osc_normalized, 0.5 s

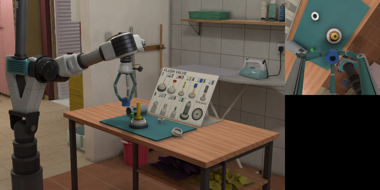R 399 -362 152, 0 0 -100, -97 23 0, 39, tips 0 -26 199, 23 13 199, -23 13 199. Base. Camera -1396 -1639 671, 82 53 -22, 55 -84 0

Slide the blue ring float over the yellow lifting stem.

[0.066, -0.379, 0.050, 0.000, 0.000, 0.000, 0.72, 0.000, 0.000, 0.000, 0.000, 0.000, 0.000, 0.000, 0.000, 0.000, 0.000, 0.000, 0.000]
